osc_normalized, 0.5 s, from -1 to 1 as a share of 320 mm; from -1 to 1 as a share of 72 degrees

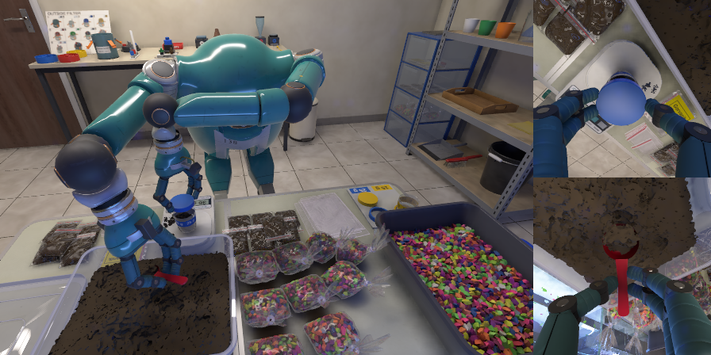R 666 -237 147, 12 25 -96, -80 60 5, 8, tips 0 -13 144, 12 13 147, -12 13 146. L 430 -212 133, 0 0 -100, 66 -75 0, 53, tips 0 35 146, 12 -35 147, -12 -35 147. Base. Camera 1019 -131 576, -80 19 -56, 24 97 -1

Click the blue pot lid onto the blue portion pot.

[0.000, 0.000, 0.000, 0.000, 0.000, 0.000, 1.00, 0.000, 0.000, 0.000, 0.000, 0.000, 0.000, 0.000, 0.000, 0.000, -0.001, -0.003, -0.002, 0.008, -0.007, 0.000, 0.39, 0.000, 0.000, 0.000, 0.000, 0.000, 0.000, 0.000, 0.000, 0.000, 0.000, 0.000, 0.000]
